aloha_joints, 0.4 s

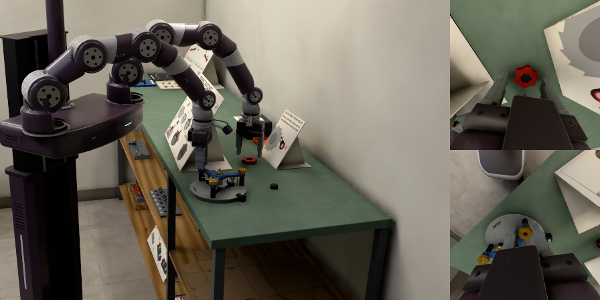R joints -56 52 19 66 0 42 -140, 339 221 75, 0 -1 -100, -28 96 0, 34. L joints 43 45 33 69 0 32 56, 392 499 40, 1 1 -100, 99 16 1, 69. Torso joints 790. Base. Camera 1165 -1319 756, -41 85 -34, 89 45 4
[0.750, 0.783, 0.579, 1.213, -0.001, 0.557, 0.982, 0.74, -0.973, 0.911, 0.337, 1.158, -0.002, 0.738, -2.447, 0.36, 0.790, 0.000, 0.000, 0.000]

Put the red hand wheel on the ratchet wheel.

[0.750, 0.784, 0.578, 1.211, 0.000, 0.558, 0.981, 0.74, -0.974, 0.913, 0.338, 1.153, 0.001, 0.739, -2.883, 0.21, 0.790, 0.000, 0.000, 0.000]
